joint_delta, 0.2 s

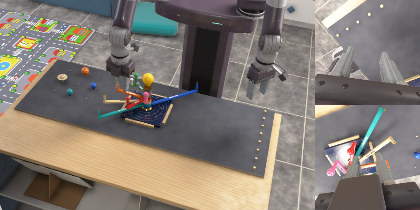R joints 2 51 10 86 0 33 3, 519 -206 165, 0 0 -100, -10 -100 0, 34. L joints 17 19 42 99 0 20 -148, 381 290 179, 0 0 -100, 76 -66 0, 54. Torso joints 744. Base. Camera 1634 268 1156, -72 -21 -67, -32 95 5

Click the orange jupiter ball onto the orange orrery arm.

R562471526548505459433503 L500501500499499500501500 B500500500
